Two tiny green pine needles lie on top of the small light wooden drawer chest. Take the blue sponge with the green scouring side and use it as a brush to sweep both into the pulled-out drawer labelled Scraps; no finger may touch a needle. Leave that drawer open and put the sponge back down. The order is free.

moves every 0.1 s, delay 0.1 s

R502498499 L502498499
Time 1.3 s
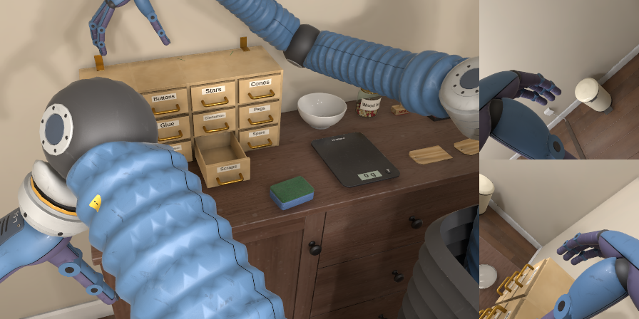C537 R443598482500600500404500471116t515473639i523611642m506611642r489611637e546622538 L447602316500600500596500529116t515527639i523389642m506389642r490388637e546594235

L501499499
R501499499
Re502497501 Le499499503
Re505494502 Le500496502
Re507491503 L502498499e501495502
Re508491503 Le501495502
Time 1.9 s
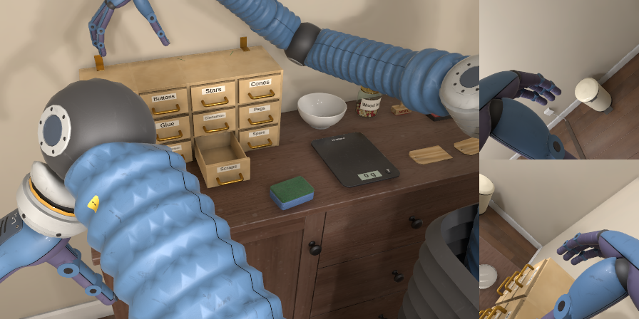C537 R442598482500600500404500471116t515473639i523611642m506611642r489611637e547620539 L447602316500600500596500529116t515527639i523389642m506389642r490388637e546593235

Re508489504 Le501495502
Re509487504 Le501493502
R501500499e510486504 Le501493502
Re511483505 Le502490502
Re511482505 Le502491501
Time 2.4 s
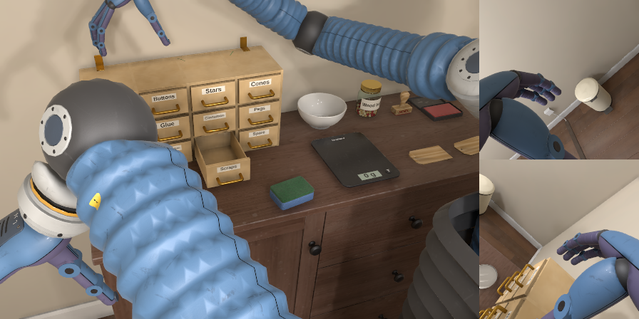C537 R443598482500600500404500471116t515473639i523611642m506611642r489611637e552613541 L447602316500600500596500529116t515527639i523389642m506389642r490388637e548589234

Re510483504 Le501491502
Re509482504 Le501490502
Re508484503 Le501491502
Re507486502 Le501492502
Re507484502 Le501490502
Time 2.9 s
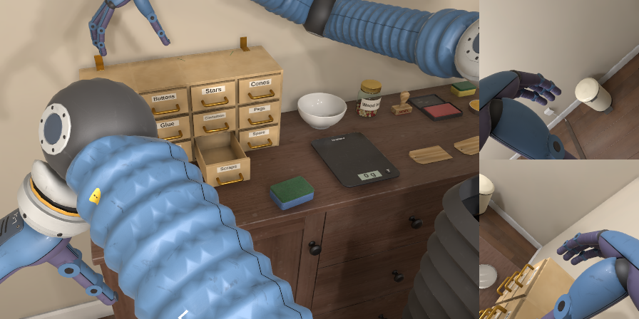C537 R443598482500600500404500471116t515473639i523611642m506611642r489612637e558602544 L447603316500600500596500529116t515527639i523389642m506389642r490388637e550583233

Re508483503 Le501490502
R502498499e507485502 L502499499e501491502
Re506485501 L502498499e501490502
Re505486501 Le500490502
R502498500e504489501 Le500492502
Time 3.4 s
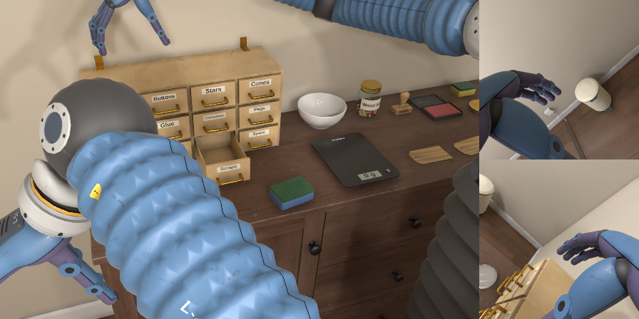C537 R442598482500600500404500471116t515473639i523611642m506611642r489612637e564590546 L447602316500600500596500529116t515527639i523389642m506389642r490388637e552576232

Re502494500 Le499495503
Re501496499 L501497499e499496503
Le498498504
hold
hold
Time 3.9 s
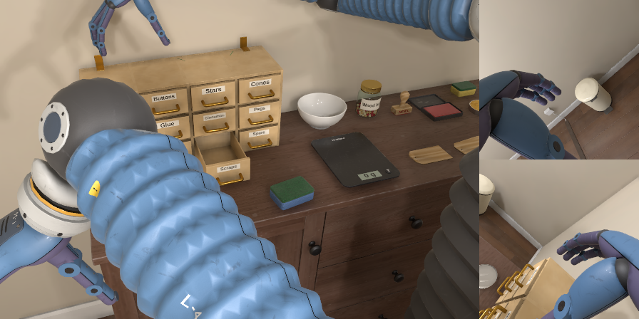C537 R442598482500600500404500471116t515473639i523611642m506611642r489612637e565586547 L447602316500600500596500529116t515527639i523389642m506389642r490388637e553573232

hold
hold
hold
hold
R511499496500499500500
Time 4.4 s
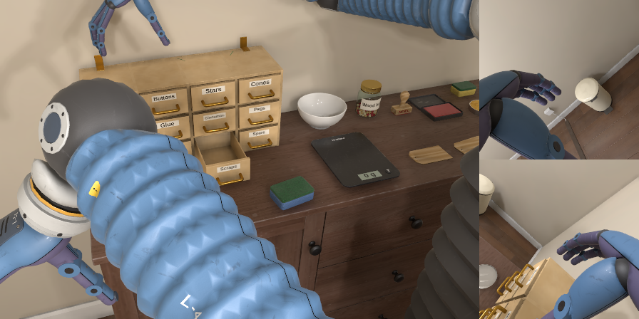C537 R442598482500600500404500471116t515473639i523611642m506611642r489612637e565586547 L447602316500600500596500529116t515527639i523389642m506389642r490388637e553574232

R520502493500498500500e511503504
R531506490500496500500e513531498
R539509488500496500500e515547494
R545513486500495500500e519548493
R552514483500494500500e525547493
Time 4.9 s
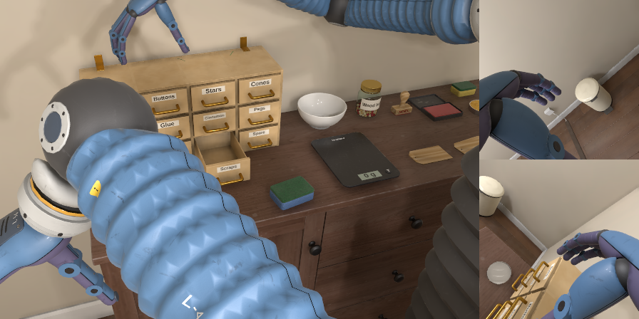C537 R456602478500600500406500466116t515473639i523611642m506611642r489612637e571597547 L447602316500600500596500529116t515527639i523389642m506389642r490388637e553573232

R559517481500493500500
R562522482499493499500
R560527484498494499500
R557533486497495498500
R555537489496495498500
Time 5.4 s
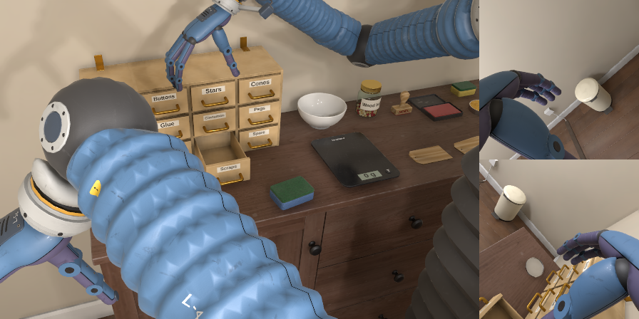C537 R488616469500600497411498455116t515473639i523611642m506611642r489612637e594629539 L448602316500600500596500529116t515527639i523389642m506389642r490388637e553573232

R552542492495495498500
R549546494494496498500
R546549496494497498500
R543550496495498498500
R541551495496498499500
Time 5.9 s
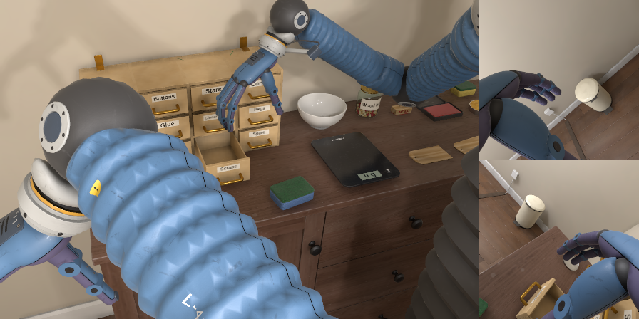C537 R513642466503599487414496450116t515473639i523611642m506611642r489612637e629651525 L448602316500600500596500529116t515527639i523389642m506389642r490388637e553573232

R539552493497498501500
R535553492499499503500
R530548491501500503500
R521535493502500503500e540498485
R512521495e524494495
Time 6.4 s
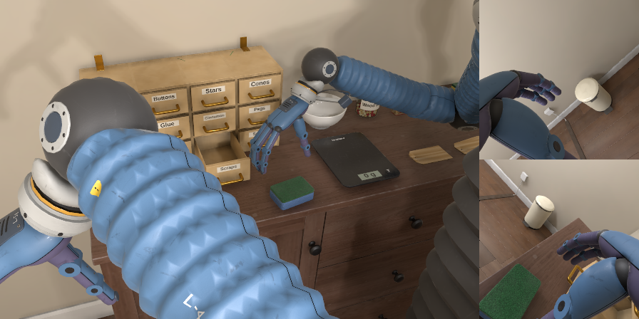C537 R529666462499599485415492449116t515473639i523611642m506611642r489612637e657658510 L448602316500600500596500529116t515527639i523389642m506389642r490388637e552573233

R505509498501500501500e509497498
R502501499 L501498500
hold
hold
hold
R501498500
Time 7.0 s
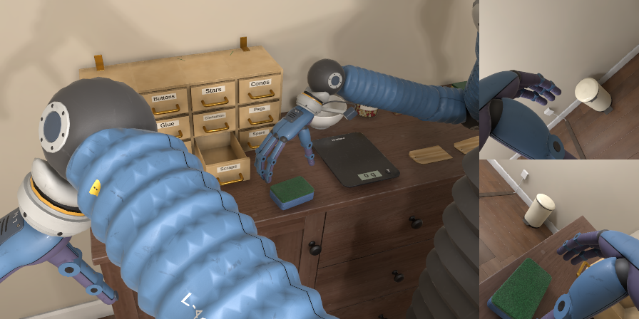C537 R530670462498599487415491449116t515473639i523611642m506611642r489612637e663656509 L447602316500600500596500529116t515527639i523389642m506389642r490388637e552573233

R501500499501501501500t500502501i500498500m500498500r500498500
R503506494503502502500i500499500m500499500r500496500
R505515490507504504500t500506502i500496501m500498500r500494500
R506525487512505507500t500501500i500498500m500498500r500499500
R507528487515505508500t500503501i500496500m500495500r500498500
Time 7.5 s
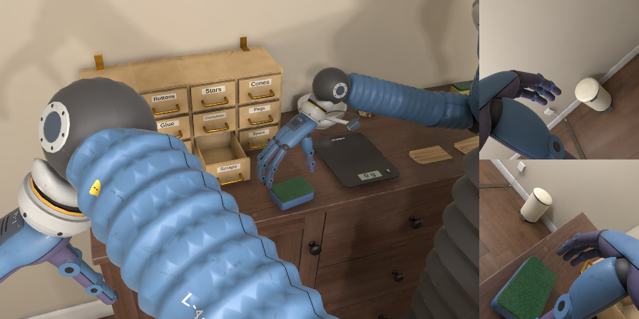C537 R531677459492600497413491452115t515478640i523607643m506609642r489607637e669659502 L447602316500600500596500529116t515527639i523389642m506389642r490388637e552573233

R506522490514503507500t500506502i500498500m500498500
R504513495510501505500t500504501i500501500r500499500
R502506498505500503500t500506501i500498500m500498500r500497500
Rt500506500i500494500m500494500r500494500
Rt500505502i500491500m500490500r500491500
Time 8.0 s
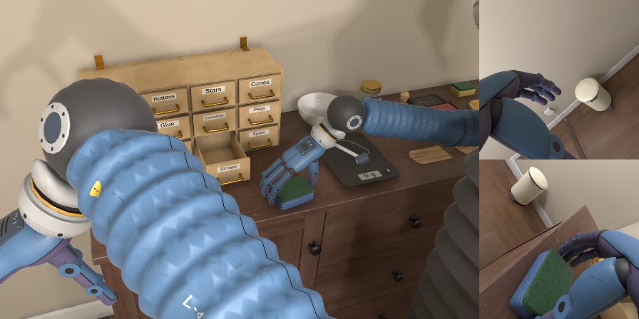C537 R532684458484598512412492453104t515484642i523604643m506604642r490603637e675662493 L447602316500600500596500529116t515527639i523389642m506389642r490388637e552573233

Rt500503500i500490500m500489500r500490500
Rt500502501i500496500m500495500r500495500
Ri500496500m500495500r500495500
Ri500496500
Rt500501499
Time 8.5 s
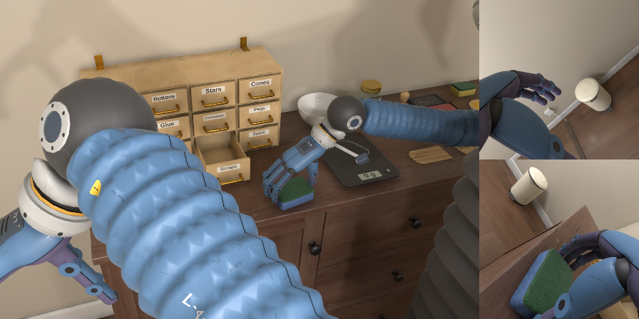C537 R532684458484598512412492453092t515487643i523594643m506594642r490593637e675661493 L447602316500600500596500529116t515527639i523389642m506389642r490388637e552573233

Rt499502501
Rt500505500i500500499
Rt500511503i500496500m500497500r500496500
Rt500519504i500491500m500495500
Rt500520504i499489500m500494499r500496500
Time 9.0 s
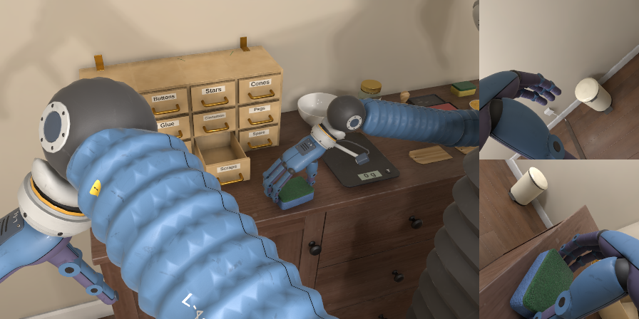C537 R532684458484598512412492453085t515491644i523590642m506592642r490590637e675661493 L447602316500600500596500529116t515527639i523389642m506389642r490388637e552573233

Rt500517502r500496500
Rt501509500i500495500r500496500
Rt501503499i500498500m500497500r500496500
Rt501501499i501500500m500498501
Rt501500499i500501500m500499500
Rt500500499i500501500
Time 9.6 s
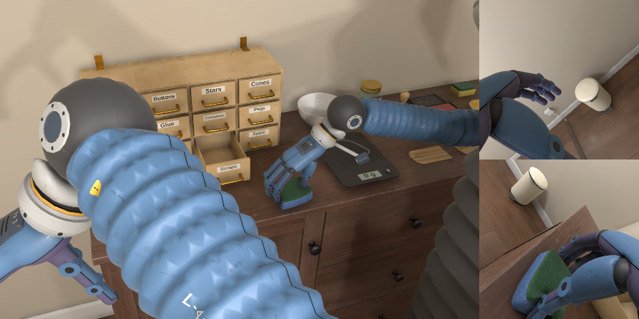C537 R532684458485598512412492453080t515494642i523588642m506589642r490586637e675661493 L447602316500600500596500529116t515527639i523389642m506389642r490388637e552573233

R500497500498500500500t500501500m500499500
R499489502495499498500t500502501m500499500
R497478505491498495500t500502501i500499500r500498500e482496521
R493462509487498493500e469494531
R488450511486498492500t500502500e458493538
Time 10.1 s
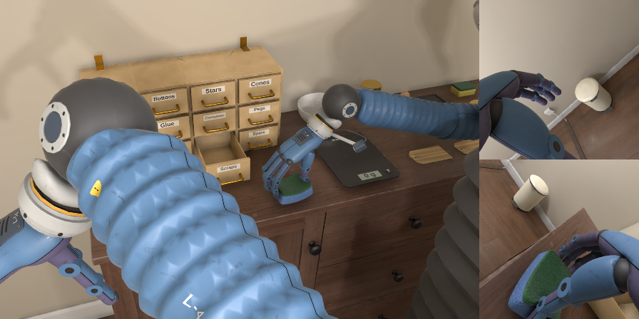C537 R531675459491600500412492452084t515491641i523590642m506590642r490586638e668660501 L447602316500600500596500529116t515527639i523389642m506389642r490388637e552573233

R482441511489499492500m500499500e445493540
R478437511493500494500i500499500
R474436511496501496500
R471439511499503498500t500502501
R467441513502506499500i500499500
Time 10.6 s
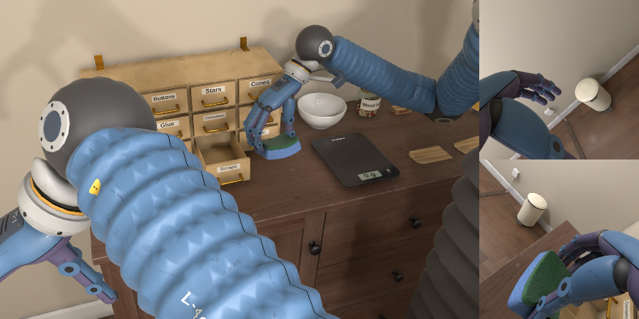C537 R520647464500599487412494453084t515491641i523590642m506590642r490585638e644656518 L447602317500600500596500529116t515527639i523389642m506389642r490388637e552573233

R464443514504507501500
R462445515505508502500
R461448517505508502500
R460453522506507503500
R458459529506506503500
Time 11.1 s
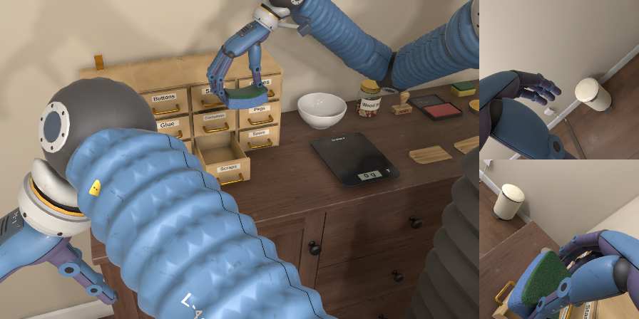C537 R498617475497600496406495466085t515490641i523590642m506590642r490585638e606637536 L447602316500600500596500529116t515527639i523389642m506389642r490388637e552573232

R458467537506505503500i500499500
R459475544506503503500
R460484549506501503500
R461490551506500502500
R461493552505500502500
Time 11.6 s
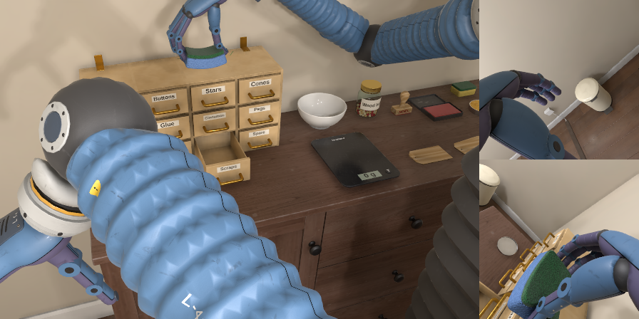C537 R477607496493600505405495470085t515490641i523591642m506590642r490585638e595624542 L447602316500600500596500529116t515527639i523389642m506389642r490388637e553573232

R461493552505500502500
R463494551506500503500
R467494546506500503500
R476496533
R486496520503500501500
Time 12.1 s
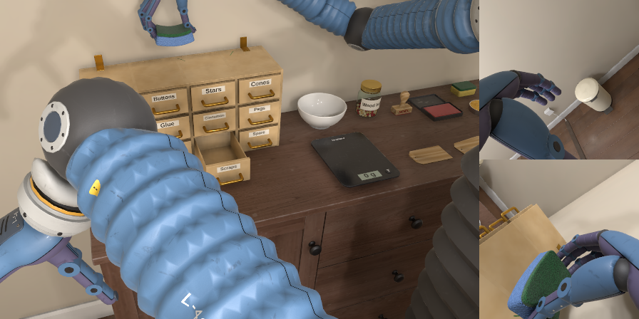C537 R456604524491599514405495470085t515490641i523591642m506590642r490585638e587612546 L447602316500600500596500529116t515527639i523389642m506389642r490388637e553573232

R495498508502500501500
hold
hold
hold
hold
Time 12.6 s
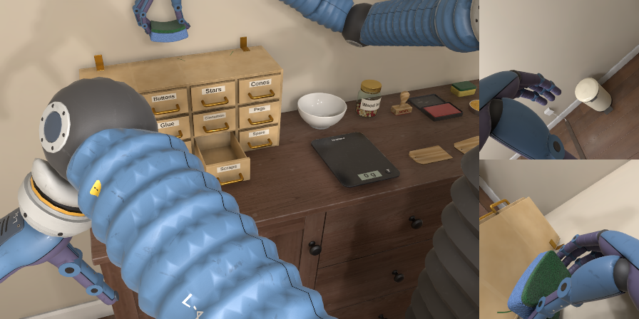C537 R454604526490598515405495470085t515490641i523591642m506590642r490585638e586611547 L447602316500600500596500529116t515527639i523389642m506389642r490388637e553573232

hold
hold
R502496499
R503496498
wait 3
R503506501500500498500e502497502
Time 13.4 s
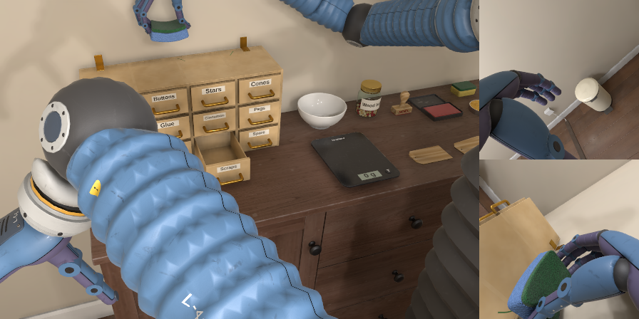C537 R455603526490598515405495470085t515490641i523591642m506590642r490585638e586611547 L447602316500600500596500529116t515527639i523389642m506389642r490388637e553573232

R505517502501501497500
R507529503502501495500
R508536502502500494500
R506532501501500496500
R505523500
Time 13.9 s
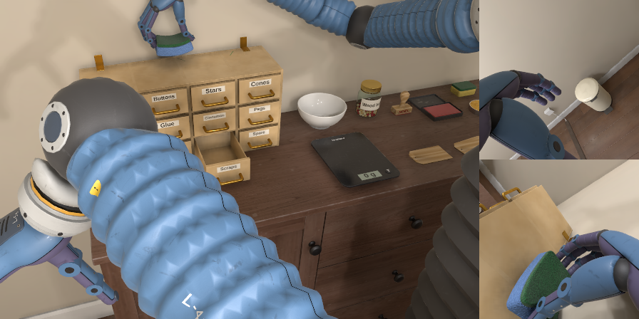C537 R457615527497598517405502470085t515490641i523591642m506590642r490585638e589613547 L447602316500600500596500529116t515527639i523389642m506389642r490388637e553574232

R508510496
R513502492
R523498485
R531498480
R535498477
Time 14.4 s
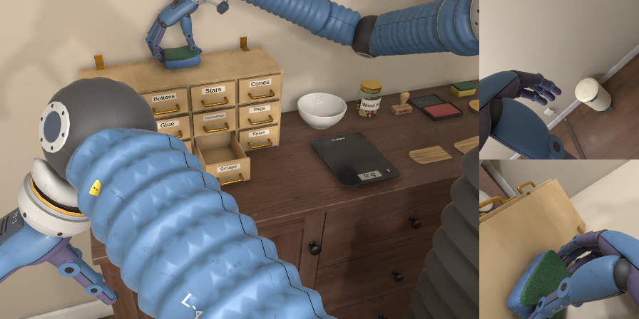C537 R464622523498598518404503471085t515490641i523591642m506590642r490585638e596622544 L447602316500600500596500529116t515527639i523389642m506389642r490388637e553574232

R534497478
R527498483
R518498489
R509492494e502496502
R502484499
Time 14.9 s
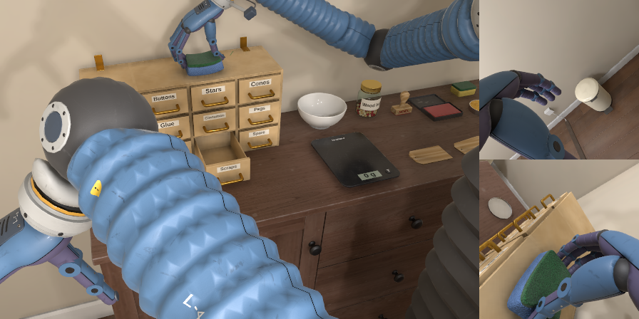C537 R478621515498598518404503471085t515490641i523591642m506590642r490585638e603627542 L448602316500600500596500529116t515527639i523389642m506389642r490388637e553574232

R492476508500500501500
R482473518499500503500
R475476526498499505500
R472481528498499505500
R478487523499500504500
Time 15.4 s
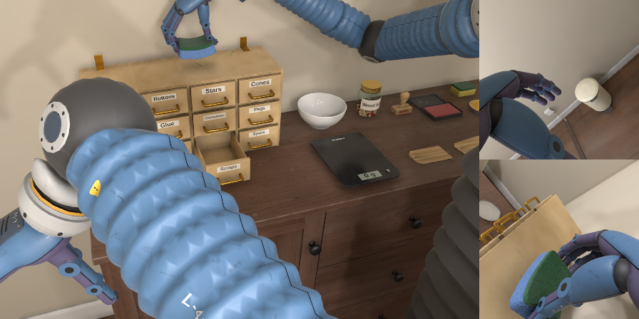C537 R469611523493599516405498470085t515490641i523591642m506590642r490585638e596620545 L447602316500600500596500529116t515527639i523389642m506389642r490388637e553573232

R486491514500500503500
R495495506
L502498499
hold
hold
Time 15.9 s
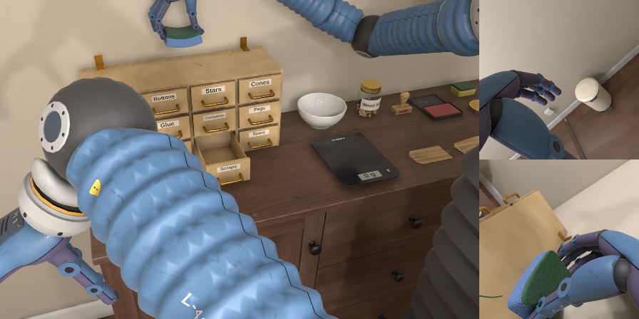C537 R463608528490598515405495470085t515490641i523591642m506590642r490585638e593619545 L447602316500600500596500529116t515527639i523389642m506389642r490388637e553573232

hold
R503504498500502499500
R506511496500505497500
R508520495500506496500
R508525496500506496500
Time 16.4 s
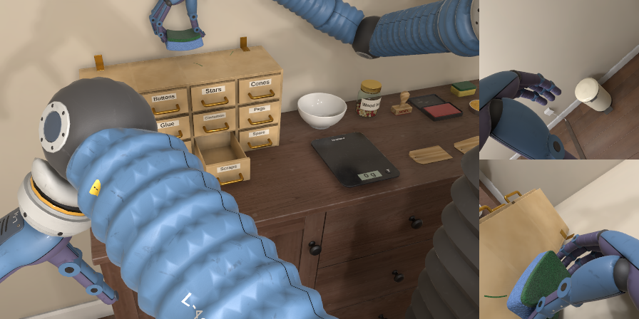C537 R464612527494599515403498474085t515490641i523591642m506590642r490585638e595620544 L447602316500600500596500529116t515527639i523389642m506389642r490388637e553573232

R506523497499504497500
R504516497499503499500
R507507491500505500500e505504499
R511501482501510500500e504502500
R518498467501516500500e502502499
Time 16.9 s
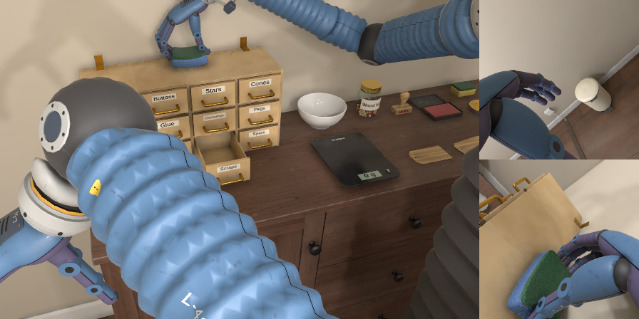C537 R468622524498599515401501483085t515490641i523591642m506590642r490585638e598624543 L447602317500600500596500529116t515527639i523389642m506389642r490388637e553574232

R523498456500521500500
R524497450500519500500
R523498452500514499500
R518498462500507499500
R513497474
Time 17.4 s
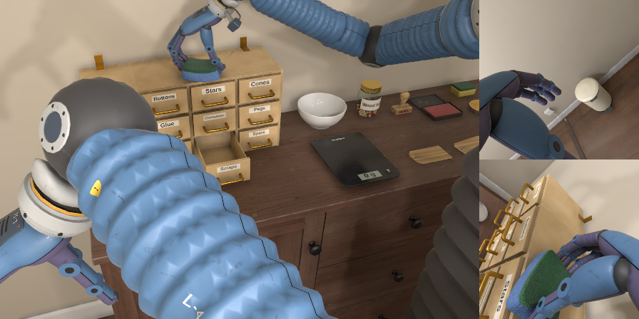C537 R479622502503599516401501513085t515490641i523591642m506590642r490585638e597625542 L447602316500600500596500529116t515527639i523389642m506389642r490388637e553573232

R507490486
R503482497500498500500
R499479514500490502500
R497481528500482503500
R496487537500476504500
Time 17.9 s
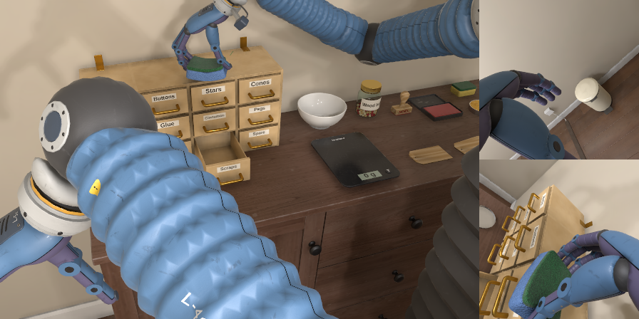C537 R480616501501599516400500504085t515490641i523591642m506590642r490585638e598625542 L447602316500600500596500529116t515527639i523389642m506389642r490388637e552573232

R496491539501475504500e517509498
R497496532501480503500e512505499
R498496520501487502500e506502500
R500497508500494501500
hold
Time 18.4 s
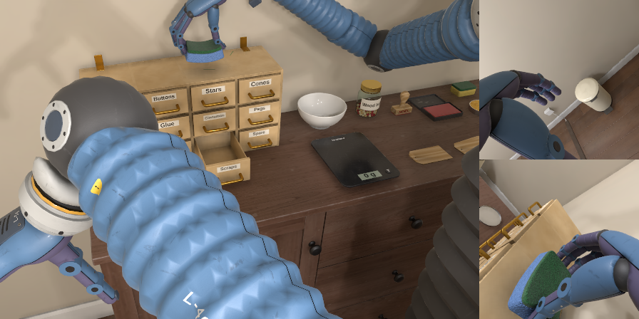C537 R477613516491598515404495471085t515490641i523591642m506590642r490585638e603628542 L448602317500600500596500529116t515527639i523389642m506389642r490388637e553573232

R501498499
R501498499501500500500
hold
R503500500500500500500
R505503500498500498500
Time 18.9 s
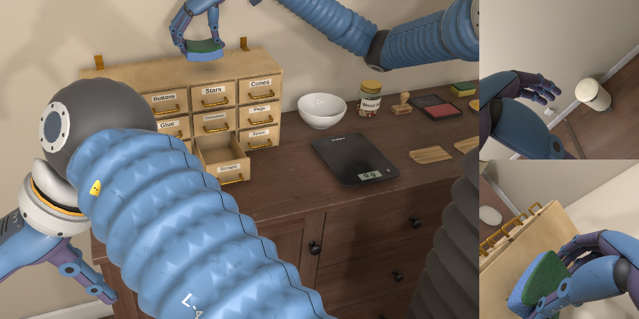C537 R477613517490598515405495470085t515490641i523591642m506590642r490585638e603628542 L447602316500600500596500529116t515527639i523389642m506389642r490388637e553573232

R507509499497500496500
R507515499497501496500
R505516499
R503512499
R502507498500502500500
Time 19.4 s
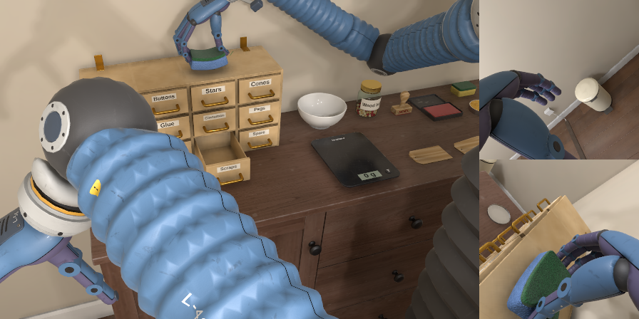C537 R479620517495599512404499471085t515490641i523591642m506590642r490585638e606631540 L447602316500600500596500529116t515527639i523389642m506389642r490388637e553574232

R502502497500507499500
R502499495500515499500
R502498491500524499500
R502498488500530499500
R502497488501532498500
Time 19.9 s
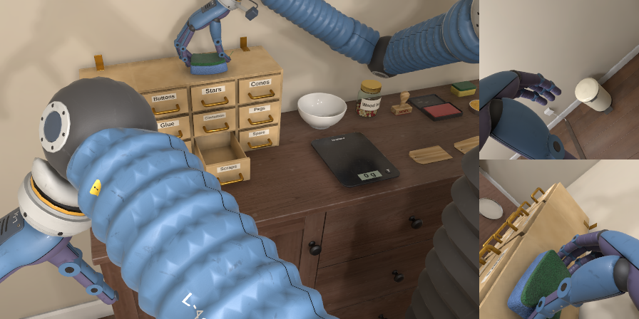C537 R480622515499599512400500491085t515490641i523591642m506590642r490586638e605631540 L447602316500600500596500529116t515527639i523389642m506389642r490388637e553574232

R502498488501533498500
R501498489500534498500e476484505
R501498488500534499500e475480507
R501497487501532499500e477461516
R502498484501524499500e481450520
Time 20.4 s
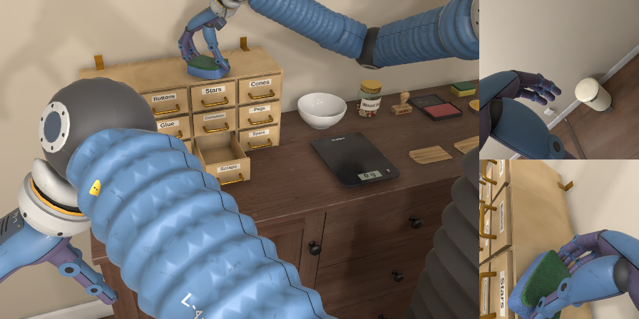C537 R481622508510599509417503555085t515490641i523591642m506590642r490586638e592620544 L447602316500600500596500529116t515527639i523389642m506389642r490388637e552574232

R502497481500512499500e487452518
R503495483e492462513
R503487490e494471509
R501482498500495500500
R499479506500488501500
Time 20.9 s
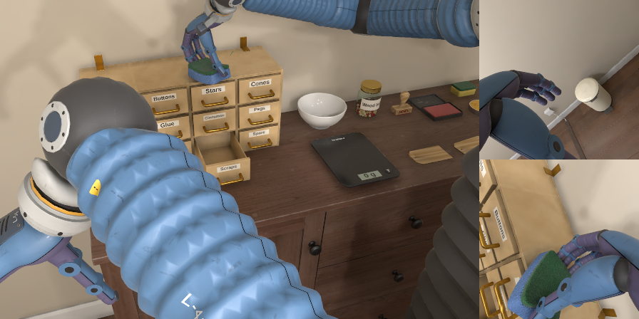C537 R481619501512599508426504567085t515490641i523591642m506590642r490585638e588603550 L448602316500600500596500529116t515527639i523389642m506389642r490388637e553574232

R499483511501480502500
R499490514501474502500
R499495515501471503500e525523496
R499496516502470503500
R499496516502470503500e519526491
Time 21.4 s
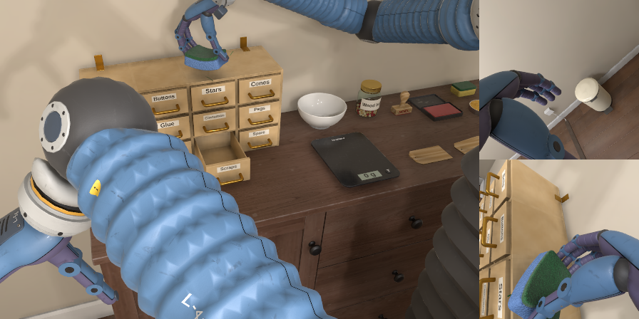C537 R479614508504599513405500531085t515490641i523591642m506590642r490585638e599613549 L447602316500600500596500529116t515527639i523389642m506389642r490388637e553574232

R498497516502471503500e515526490
R497497516501472503500
R498497515501473502500
R499497512501478502500
R500497508501485502500
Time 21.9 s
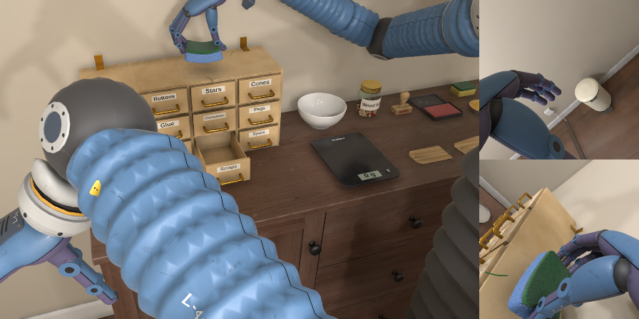C537 R477613517493599515402496480085t515490641i523591642m506590642r490585638e605622546 L447602317500600500596500529116t515527639i523389642m506389642r490388637e553574232

R501497504501492501500
hold
R501498500500499500500
hold
hold
